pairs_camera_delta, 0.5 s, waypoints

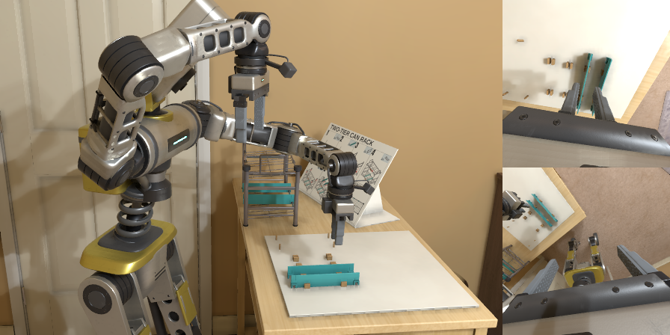R -2 -79 1106, -1 95 31, -31 29 -91, 110. L 232 190 1423, -2 95 31, 10 31 -95, 27. Base. Camera 742, 1 -95 -31

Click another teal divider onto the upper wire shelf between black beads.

R: position x=+0 y=+0 z=+0 | L: position x=-40 y=+83 z=+22 rotation rx=+0.0 ry=-0.5 rz=-0.2 grip=+1 | base forward=+0 left=+0 turn_left=+0.0
